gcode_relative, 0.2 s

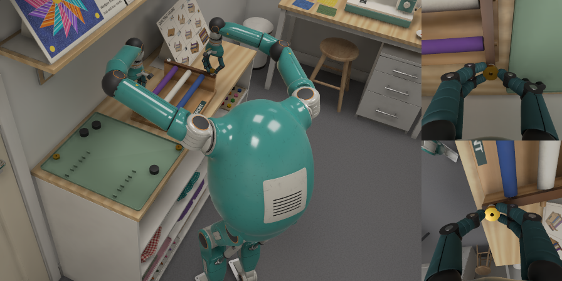R 593 -104 151, 0 0 -100, 85 53 -1, 18, tips 0 -19 145, 12 15 146, -12 17 147. L 548 289 151, 0 0 -100, -59 81 0, 17, tips 0 18 145, 12 -17 147, -12 -16 146. Base. Camera -943 758 1403, 62 -36 -70, -43 -90 8

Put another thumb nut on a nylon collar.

T1 G91 G1 X0.1 Y-0.1 Z-1.6 A0.0 B0.0 C0.0 S3.1
T2 G91 G1 X-0.2 Y0.3 Z-2.0 A0.0 B0.0 C0.0 S2.2
